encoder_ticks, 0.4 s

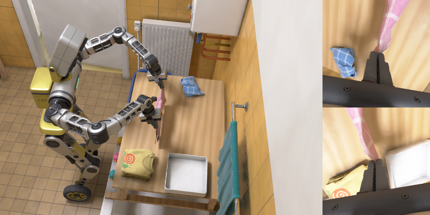R joints 110 35 -107 89 -89 76 -31, 552 -172 1023, 31 -3 -95, 95 -8 31, 2. L joints 106 27 -102 79 -89 76 -43, 579 125 1023, 31 -2 -95, -95 9 -31, 2. Torso joints 402. Base. Camera 545 -1208 2484, 2 62 -78, 100 2 4
3301,2443,833,3059,1035,2912,1690,2,3249,2354,889,2945,1037,2910,1559,2,402,0,0,2048

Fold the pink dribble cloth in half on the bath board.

3296,2446,830,3062,1017,2895,1697,0,3244,2353,889,2941,1027,2896,1559,0,402,0,0,2048
